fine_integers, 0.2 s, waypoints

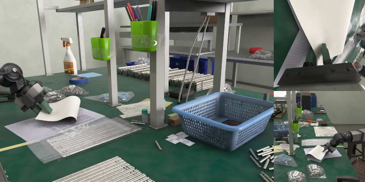R 340 654 29, 57 16 -81, 78 21 59, 18. Camera 802 -146 338, -14 96 -26, 99 13 -2
34014,65370,2917,16244,21293,6988,1768

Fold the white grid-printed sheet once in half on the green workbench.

34014,65370,2917,16461,21587,6543,1766
